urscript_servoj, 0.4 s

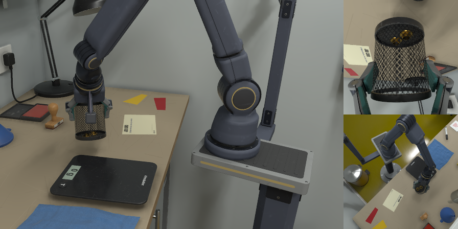R joints -29 20 -5 124 -51 38 116, 491 42 105, 34 -41 -85, 77 64 0, 77. Camera -43 742 493, 36 -84 -40, -91 -41 5
servoj([-0.5004, 0.3497, -0.0959, 2.1690, -0.8944, 0.6630, 2.0169])
rq_move(50)

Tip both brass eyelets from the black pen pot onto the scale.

servoj([-0.3128, 0.2447, 0.0831, 2.1611, -0.3861, 0.7041, 1.5564])
rq_move(61)
